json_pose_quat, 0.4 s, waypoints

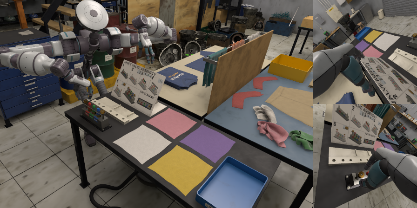R 646 -262 153, 0 -1 -100, 37 93 -1, 25, tips 21 26 153, 22 90 154, 8 54 93. L 637 192 344, 0 0 -100, -100 0 0, 119, tips 22 14 152, 30 -130 154, 6 -130 154. Base. Camera 1962 -606 941, -69 48 -53, 54 84 5
{"right": {"position": [0.646, -0.262, 0.153], "rotation": [0.000, -0.187, -0.982, 0.003], "gripper": 0.025, "thumb": [0.021, 0.026, 0.153], "index": [0.022, 0.090, 0.154], "middle": [0.008, 0.054, 0.093]}, "left": {"position": [0.637, 0.192, 0.344], "rotation": [0.000, -0.707, 0.707, 0.000], "gripper": 0.119, "thumb": [0.022, 0.014, 0.152], "index": [0.030, -0.130, 0.154], "middle": [0.006, -0.130, 0.154]}, "base": [0.000, 0.000, 0.000]}

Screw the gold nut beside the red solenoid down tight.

{"right": {"position": [0.646, -0.262, 0.162], "rotation": [0.003, -0.159, -0.987, 0.002], "thumb": [0.021, 0.027, 0.153], "index": [0.023, 0.089, 0.155]}, "left": {"position": [0.637, 0.193, 0.344]}}
